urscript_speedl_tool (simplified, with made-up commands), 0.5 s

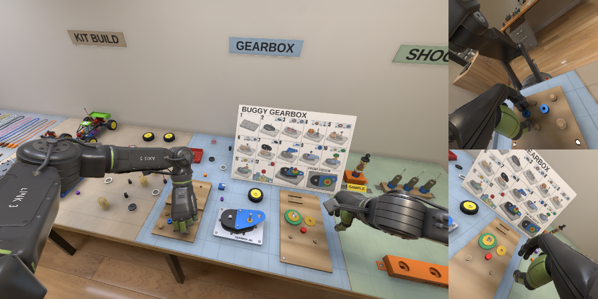R 318 511 290, 1 100 -1, 21 1 98, 30, tips 15 25 124, 24 69 126, 6 69 125, -10 40 66, -21 39 59. L -136 600 332, 1 100 1, -11 -1 99, 24, tips 15 -27 124, 24 -66 125, 6 -66 126, -10 -40 66, -21 -39 60. Base. Camera 625, 0 65 76, 100 0 0

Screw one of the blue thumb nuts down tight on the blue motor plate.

right: speedl(in_tool([0.000, 0.000, 0.000, 0.00, 0.00, 0.00]), a=5)
right: rq_move(175)
right: set_thumb([0.000, 0.000, 0.000])
right: set_index([0.000, 0.000, 0.000])
right: set_middle([0.000, 0.000, 0.000])
right: set_ring([0.000, 0.000, 0.000])
right: set_little([0.000, 0.000, 0.000])
left: speedl(in_tool([0.000, 0.000, 0.000, 0.00, 0.00, 0.00]), a=5)
left: rq_move(212)
left: set_thumb([0.000, -0.008, 0.000])
left: set_index([0.000, 0.008, 0.000])
left: set_middle([0.000, 0.007, -0.002])
left: set_ring([0.000, 0.000, 0.000])
left: set_little([0.000, 0.000, 0.000])
set_base([0.000, 0.000, 0.000])
